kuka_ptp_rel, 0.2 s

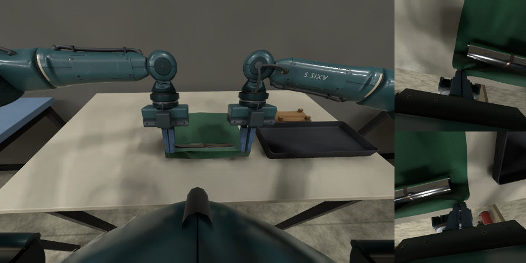R joints 97 39 -90 107 -62 101 -110, 350 -139 78, -39 0 -92, 1 -100 0, 6. L joints 105 29 -99 105 124 -91 75, 345 78 79, -38 -1 -93, 2 -100 0, 2. Torso joints 329. Base. Head 0 45. Camera 111 0 380, 71 0 -71, 0 -100 0

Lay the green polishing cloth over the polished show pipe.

R: PTP_REL {A1 -1.66, A2 -3.12, A3 -0.92, A4 -8.33, A5 1.40, A6 2.93, A7 -4.45}
R: GRIP(4.7)
L: PTP_REL {A1 -2.02, A2 -2.15, A3 -0.98, A4 -8.01, A5 2.31, A6 -3.08, A7 -5.40}
L: GRIP(0.7)
SET_torso({t1 3.9})
